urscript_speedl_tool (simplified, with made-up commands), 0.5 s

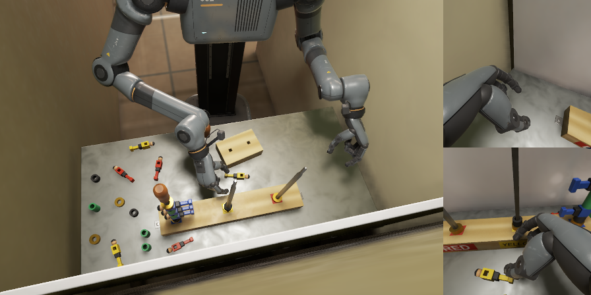R 46 873 268, 59 81 1, -15 12 -98, 32, tips 17 13 124, 27 80 125, 6 44 75, -13 40 67. L 421 798 334, -39 82 -42, -83 -12 55, 32, tips 17 -13 123, 27 -80 125, 6 -44 75, -13 -40 66. Camera 949, 4 91 41, 100 -4 0

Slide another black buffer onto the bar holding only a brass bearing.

right: speedl(in_tool([-0.114, 0.022, -0.028, 0.02, 0.11, -0.01]), a=5)
right: rq_move(168)
right: set_thumb([0.000, 0.000, 0.000])
right: set_index([0.000, 0.000, 0.000])
right: set_middle([0.000, 0.000, 0.000])
right: set_ring([0.000, 0.000, 0.000])
left: speedl(in_tool([0.000, 0.000, 0.000, 0.00, 0.00, 0.00]), a=5)
left: rq_move(170)
left: set_thumb([0.000, 0.000, 0.000])
left: set_index([0.000, 0.000, 0.000])
left: set_middle([0.000, 0.000, 0.000])
left: set_ring([0.000, 0.000, 0.000])
